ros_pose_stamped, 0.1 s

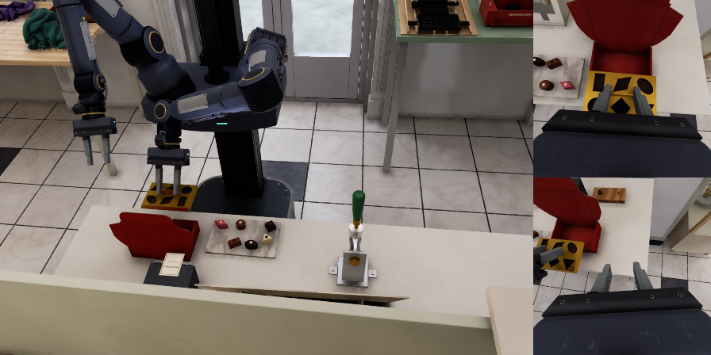R 437 -243 942, 63 14 -77, 21 -98 -1, 40. L 477 -34 877, 64 1 -77, 0 -100 0, 39. Base. Camera 1373 472 1835, -70 -17 -69, -16 98 -7
right_pose: {position: {x: 0.4373, y: -0.2428, z: 0.9416}, orientation: {x: -0.935, y: -0.097, z: -0.339, w: 0.038}}
right_gripper: {position: 0.0396}
left_pose: {position: {x: 0.4773, y: -0.0336, z: 0.8772}, orientation: {x: -0.940, y: -0.002, z: -0.342, w: 0.002}}
left_gripper: {position: 0.0391}
base: {forward: 0.0000, left: 0.0000, turn_left: 0.000}

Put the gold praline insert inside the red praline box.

right_pose: {position: {x: 0.4374, y: -0.2426, z: 0.9416}, orientation: {x: -0.935, y: -0.097, z: -0.339, w: 0.038}}
left_pose: {position: {x: 0.4901, y: -0.0333, z: 0.8756}, orientation: {x: -0.939, y: -0.002, z: -0.343, w: 0.001}}
left_gripper: {position: 0.0346}
base: {forward: 0.0000, left: -0.0001, turn_left: 0.000}
